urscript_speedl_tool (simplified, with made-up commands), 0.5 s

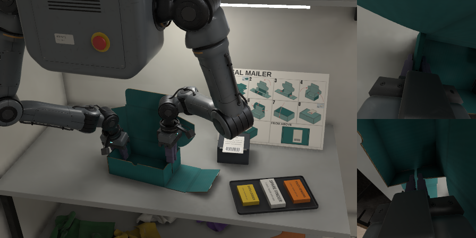R -55 916 1312, 0 100 1, 42 -1 91, 9. L -252 964 1409, 13 95 28, 92 -1 -40, 22. Base. Camera 994, -2 50 87, 100 3 0

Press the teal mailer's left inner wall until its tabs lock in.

right: speedl(in_tool([0.000, 0.000, 0.000, 0.00, 0.00, 0.00]), a=5)
right: rq_move(228)
left: speedl(in_tool([0.001, 0.001, -0.002, -0.01, 0.00, 0.01]), a=5)
left: rq_move(228)
set_base([0.000, 0.000, 0.000])
